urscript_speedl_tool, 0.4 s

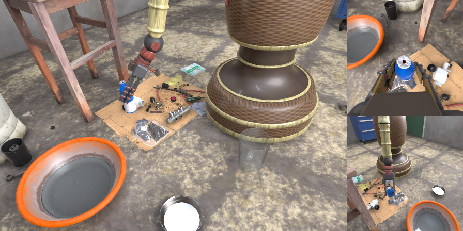R -264 618 910, -57 81 -12, -17 3 99, 53. Camera 828, -4 64 77, 100 6 0

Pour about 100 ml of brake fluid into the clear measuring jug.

speedl(in_tool([-0.109, -0.120, -0.158, 0.18, -0.33, -0.04]), a=5)
rq_move(160)
